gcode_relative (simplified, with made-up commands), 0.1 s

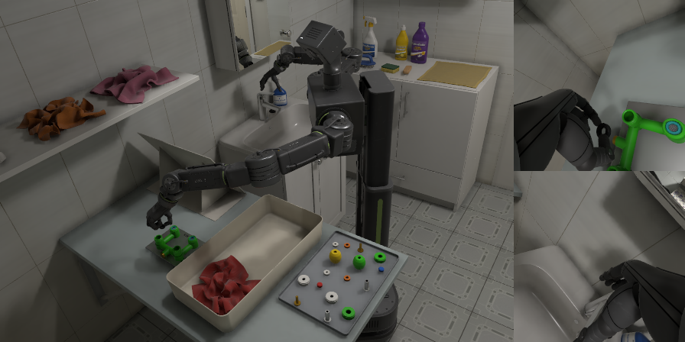R 273 -537 206, 0 0 -100, 90 -43 0, 81, tips 13 -10 103, 18 89 104, 3 90 105, -11 90 102, -24 88 86. L 688 336 121, -5 -1 -100, -98 -20 5, 8, tips 15 -24 91, 15 -51 92, 5 -37 55, -8 -35 49, -18 -34 45. Base. Camera 270 1426 1038, 5 -83 -55, -99 1 -11

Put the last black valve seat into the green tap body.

T2 G91 G1 X4.4 Y-3.1 Z-6.3 A0.0 B0.0 C0.0 S0.0
